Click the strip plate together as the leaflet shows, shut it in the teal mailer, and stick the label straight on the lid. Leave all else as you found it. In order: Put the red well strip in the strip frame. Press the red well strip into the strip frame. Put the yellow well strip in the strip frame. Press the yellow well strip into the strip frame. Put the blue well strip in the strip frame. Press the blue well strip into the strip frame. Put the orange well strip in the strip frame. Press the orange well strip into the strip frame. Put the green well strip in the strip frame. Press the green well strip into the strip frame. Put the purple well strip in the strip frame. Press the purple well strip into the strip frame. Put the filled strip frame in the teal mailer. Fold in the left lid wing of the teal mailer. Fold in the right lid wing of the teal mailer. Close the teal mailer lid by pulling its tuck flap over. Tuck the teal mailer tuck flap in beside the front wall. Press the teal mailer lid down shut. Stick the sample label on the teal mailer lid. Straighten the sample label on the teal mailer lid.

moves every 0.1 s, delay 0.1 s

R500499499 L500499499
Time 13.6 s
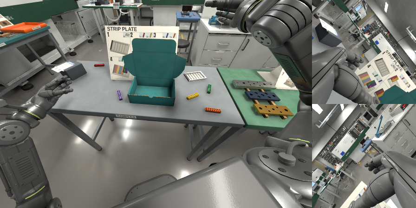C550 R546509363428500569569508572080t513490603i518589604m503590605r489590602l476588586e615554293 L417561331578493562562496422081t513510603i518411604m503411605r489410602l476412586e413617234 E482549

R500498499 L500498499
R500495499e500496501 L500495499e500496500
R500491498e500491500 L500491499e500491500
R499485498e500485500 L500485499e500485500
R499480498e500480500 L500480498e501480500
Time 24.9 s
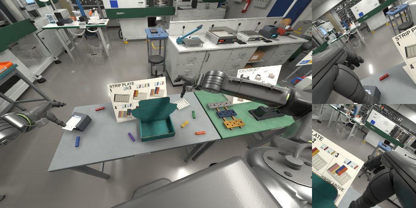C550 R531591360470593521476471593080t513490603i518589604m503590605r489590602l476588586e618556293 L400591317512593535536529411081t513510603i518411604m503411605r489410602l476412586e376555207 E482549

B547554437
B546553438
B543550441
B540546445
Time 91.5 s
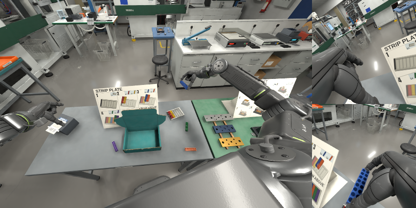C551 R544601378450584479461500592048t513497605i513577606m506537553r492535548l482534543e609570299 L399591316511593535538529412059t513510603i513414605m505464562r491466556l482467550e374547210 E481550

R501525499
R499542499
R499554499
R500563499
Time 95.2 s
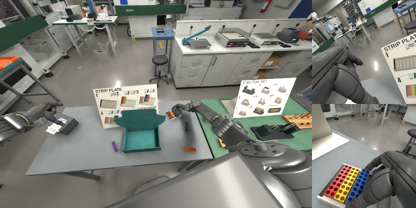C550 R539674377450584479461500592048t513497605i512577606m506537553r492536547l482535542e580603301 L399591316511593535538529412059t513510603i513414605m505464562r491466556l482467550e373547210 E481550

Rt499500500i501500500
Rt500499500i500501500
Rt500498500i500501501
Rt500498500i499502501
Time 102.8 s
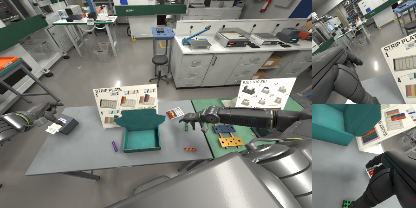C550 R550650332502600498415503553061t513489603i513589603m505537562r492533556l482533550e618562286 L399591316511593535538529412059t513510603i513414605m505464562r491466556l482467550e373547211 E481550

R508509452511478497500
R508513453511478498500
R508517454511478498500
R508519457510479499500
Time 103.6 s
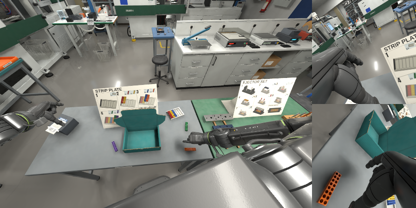C550 R555658308503597523401500512061t513489603i513589603m505537562r492533556l482533550e620556283 L399591316511593535538529412059t513510603i513414605m505464562r491466556l482467550e373547211 E481550

R504509483504491500500
hold
hold
hold
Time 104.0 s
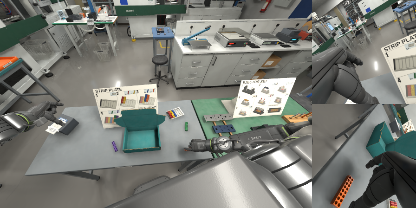C550 R556661301500596528400500500061t513489603i513589603m505537562r492533556l482533550e620558282 L399591316511593535538529412059t513510603i513414605m505464562r491466556l482467550e373547211 E481550

hold
hold
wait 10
R500512502
R499524504501499500500
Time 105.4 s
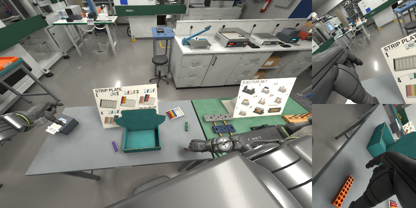C550 R556662301500596528400500500061t513489603i513589603m505537562r492533556l482533550e620558282 L399591316511593535538529412059t513510603i513414605m505464562r491466556l482467550e373547211 E481550

R499532506
R499532507
R500528506e494527499
R501523505
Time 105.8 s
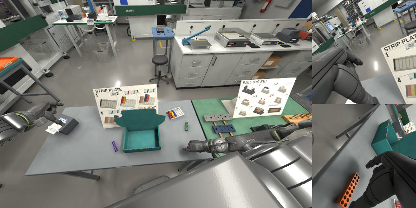C550 R556669303500596529400500499061t513489603i513589603m505537562r492533556l482533550e619566282 L399591316511593535538529412059t513510603i513414605m505464562r491466556l482467550e373547211 E481550

R501515503
hold
hold
R501501500
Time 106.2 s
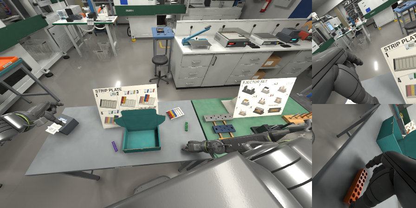C550 R556675305500596529400500499061t513489603i513589603m505537562r492533556l482533550e618571281 L399591316511593535538529412059t513510603i513414605m505464562r491466556l482467550e373547211 E481550

hold
hold
hold
hold
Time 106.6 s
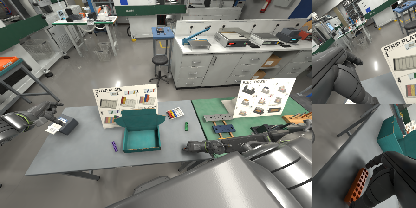C550 R556676305500596529400500499061t513489603i513589603m505537562r492533556l482533550e618571281 L399591316511593535538529412059t513510603i513414605m505464562r491466556l482467550e373547211 E481550

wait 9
Rt500503501i499490502
Rt500505501i499488502
hold
Rt500505500i500494500
Rt500506500i501495500
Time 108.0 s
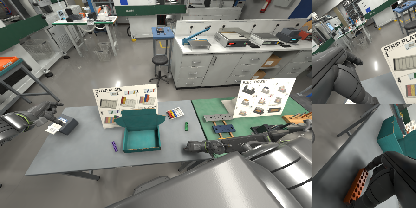C550 R556676305500596529400500499051t513494604i512578605m505537562r492533556l482533550e618571281 L399591316511593535538529412059t513510603i513414605m505464562r491466556l482467550e373547211 E481550

Rt500504501i501497500
Rt500510502i501492501m500500499r500501498l500500498
Rt500516503i500485501m500500497r500500497
Rt500516502i500484500
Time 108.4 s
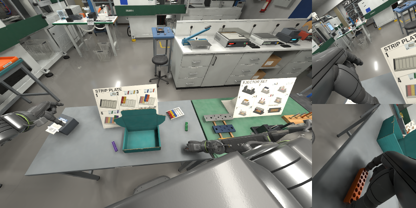C550 R556676305500596529400500499048t513496605i513577605m506537562r492534555l482533549e618571281 L399591316511593535538529412059t513510603i513414605m505464562r491466556l482467550e373547211 E481550

Rt501516502i501483500m500500497r500500498l500500498
Rt501516501m500500497r500500498
Rr500500498l501500498
R500498499m500500497r500500498l501500498
R500490499
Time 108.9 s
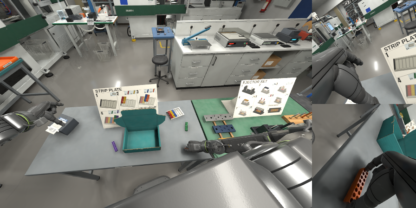C550 R556676305500596529400500499047t513497605i513576606m506537557r492534551l483533546e618571281 L399591316511593535538529412059t513510603i513414605m505464562r491466556l482467550e373547211 E481550

R500481503500502501500m500500498r500500498l500500498
R497476516499507501500m500500498r499500498
R494475529498514501500
R491478542496519501500
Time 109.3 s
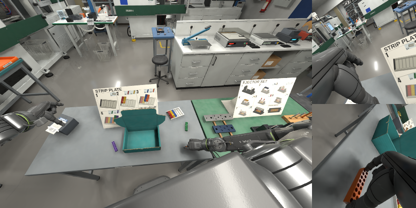C550 R556671307500596528400499502047t513497605i513576606m506537554r492533549l482533544e618568282 L399591316511593535538529412059t513510603i513414605m505464562r491466556l482467550e373547211 E481550

R490481549495523501500m500501499r500501499l500501499
R490484553495525501500
R489485554495526501500
R489486555495526502500
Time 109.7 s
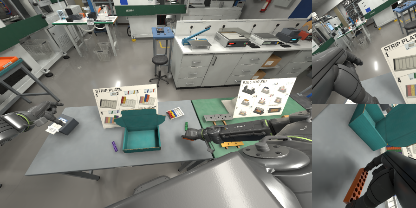C550 R553665322505597523403499526047t513497605i513576606m506538553r492534548l482534544e617565287 L399591316511593535538529412059t513510603i513414605m505464562r491466556l482467550e373547211 E481550

R489488555495526502500
R488491556496526502500
R489493556496526502500
R489496557496526503500
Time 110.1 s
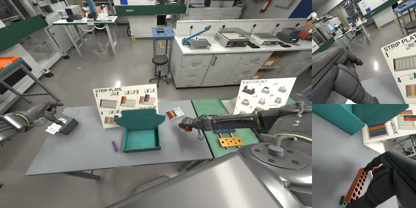C550 R549662339509598516414499551047t513497605i513576606m506538553r492534548l482534543e613566294 L399591316511593535538529412059t513510603i513414605m505464562r491466556l482467550e373547211 E481550

R489498557497526504500
R489501557497526504500
R489503556497527504500
R489505557497527504500e468516528
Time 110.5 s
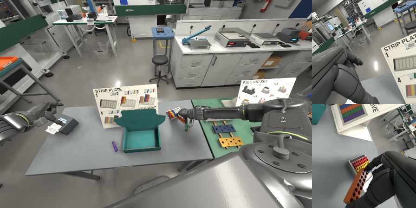C550 R546662356509599509431499572047t513497605i513576606m506538553r492534548l482534543e607570301 L399591316511593535538529412059t513510603i513414605m505464562r491466556l482467550e373547211 E481550

R489506555497526504500e465515528
R490505550498523503500
R492504541499519502500
R495502526
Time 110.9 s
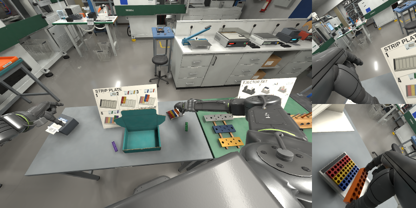C551 R543664373507600503452500588047t513497605i513576606m506538553r492534548l482534543e597575309 L399591316511593535538529412059t513510603i513414605m505464562r491466556l482467550e373547210 E481550

R497501513500507501500
hold
hold
hold
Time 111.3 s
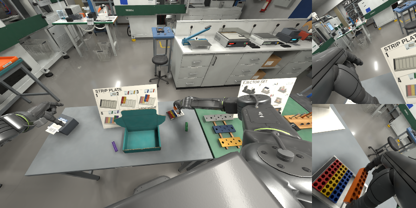C551 R542665377506600502460500592047t513497605i513576606m506538553r492534548l482534543e592577312 L399591316511593535538529412059t513510603i513414605m505464562r491466556l482467550e373547210 E481550

hold
R503508500501501498500
R505516501501501497500
R505518501501501497500
R503516500
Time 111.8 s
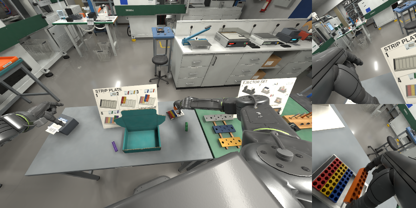C551 R542666378507600503460500592047t513497605i513576606m506538553r492534548l482534543e592578312 L399591316511593535538529412059t513510603i513414605m505464562r491466556l482467550e373547210 E481550

R501512499
R500509499t502516501i500483499r500501499l500501499
R499508498
R498507498
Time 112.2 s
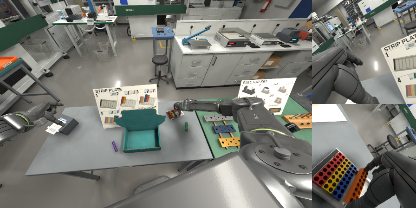C551 R543671378509600503461500592047t513497605i513576606m506538553r492534548l482534543e589581312 L399591316511593535538529412059t513510603i513414605m505464562r491466556l482467550e373547210 E481550

R498506498
R499505499
R501504500t499517502r500501500
R503503500
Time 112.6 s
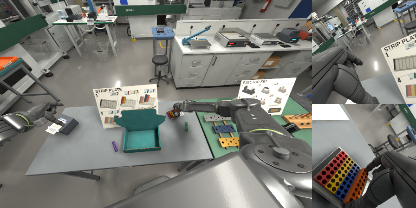C550 R542673378509600503461500592048t514496604i512575605m506538553r492535547l482535543e588582312 L399591316511593535538529412059t513510603i513414605m505464562r491466556l482467550e373547210 E481550

hold
hold
hold
R502496500
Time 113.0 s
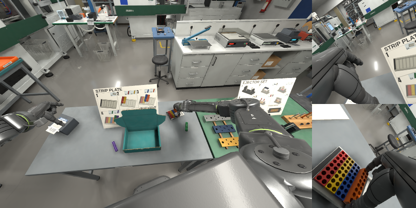C550 R543673378509600503461501592048t514496605i512575605m506538553r492536547l482535543e588582313 L399591316511593535538529412059t513510603i513414605m505464562r491466556l482467550e373547211 E481550

R502488499
R500477499501498501500
R498469498501497502500t499517501
R497473497
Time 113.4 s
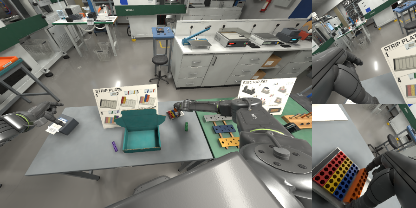C551 R543671378509600503461500592048t514496605i512575605m506538553r492536547l482535543e590581312 L399591316511593535538529412059t513510603i513414605m505464562r491466556l482467550e373547210 E481550

hold
hold
hold
hold
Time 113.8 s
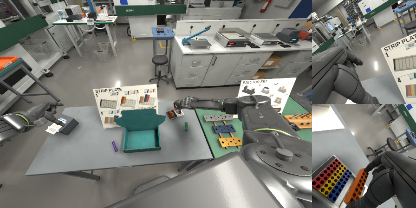C550 R542664378507600504459499591048t513496604i512575605m506538553r492536547l482535543e593577312 L399591316511593535538529412059t513510603i513414605m505464562r491466556l482467550e373547210 E481550

hold
R502509500499501500500
R504517501
R503520500499501501500
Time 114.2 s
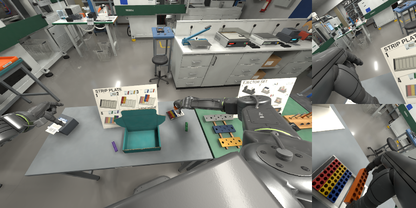C551 R542665378507600504459500591048t513496604i512575605m506538553r492536547l482535543e592577312 L399591316511593535538529412059t513510603i513414605m505464562r491466556l482467550e373547210 E481550

R502517500
R501512499
R500509499
R499508498
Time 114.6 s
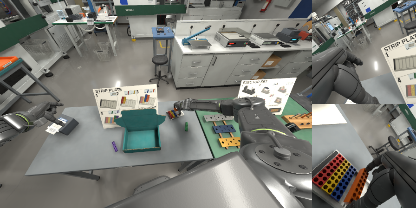C551 R543670378506600503459500591048t513496604i512575605m506538553r492536547l482535543e590581312 L399591316511593535538529412059t513510603i513414605m505464562r491466556l482467550e373547210 E481550

R498507498
R499506498e494502503
R500505499
R501504500t499516501i502484500
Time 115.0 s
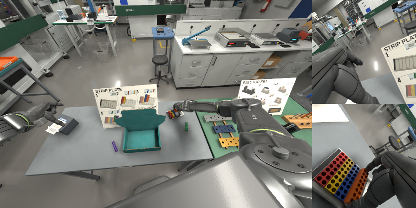C551 R542673378506600503460500591048t513496604i512575605m506538553r492536547l482535543e589582312 L399591316511593535538529412059t513510603i513414605m505464562r491466556l482467550e373547210 E481550

R502502500
hold
hold
hold
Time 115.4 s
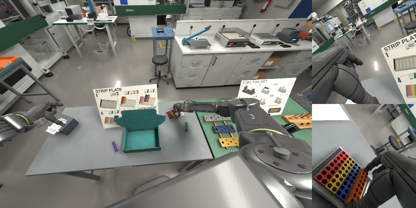C550 R543674378506600503460500591048t512496604i513576605m506538553r492536547l482535543e588582312 L399591316511593535538529412059t513510603i513414605m505464562r491466556l482467550e373547210 E481550

Rt501512501i501488500
Rt500504501i500496501
Rt500499500i500501500
Rt500499500i500501500
Rt500498500i500501500
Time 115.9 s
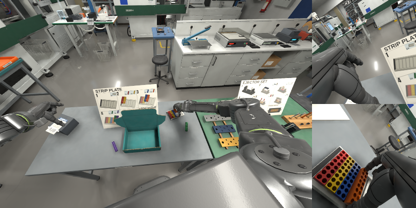C550 R543674378506600503460500591049t511495604i513577606m506538553r492536547l482535543e588582312 L399591316511593535538529412059t513510603i513414605m505464562r491466556l482467550e373547210 E481550

Rt500498500i500502500
Rt500495499i500507500m500500501r500499501l500499501
Rt501496499i500513497m500499504r500498503
Ri500512496m500498506r500499505l500498504
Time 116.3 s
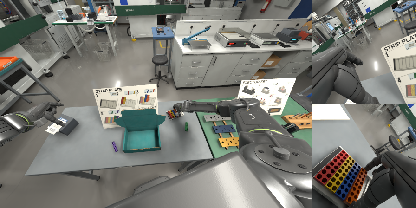C551 R543674378506600503460500591054t511492604i513581606m506538553r492536547l482535543e588582312 L399591316511593535538529412059t513510603i513414605m505464562r491466556l482467550e373547210 E481550

Ri500505498m500499506
Ri500502499m500500505r500500502
Ri500501500r500500502l501500504
Rm500500502
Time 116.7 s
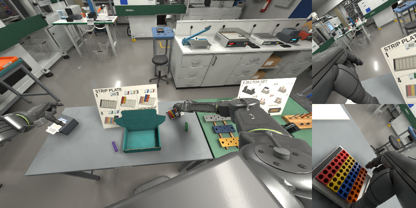C551 R543674378506600503460500591060t512490603i513588604m506536560r492534552l482533546e588582312 L399591316511593535538529412059t513510603i513414605m505464562r491466556l482467550e373547210 E481550

hold
Rr500500502l500500501
hold
hold
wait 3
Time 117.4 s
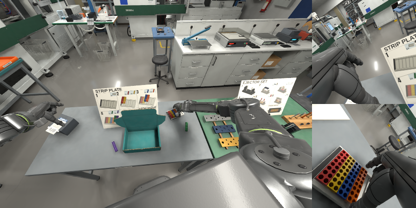C551 R543674378506600503460500591061t512489603i513589604m506536562r492534555l482533550e588582312 L399591316511593535538529412059t513510603i513414605m505464562r491466556l482467550e373547210 E481550

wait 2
R501499499500500498500
R500496499503500493500
R499492498505500486500
R499489494507501482500
R500488489506501482500
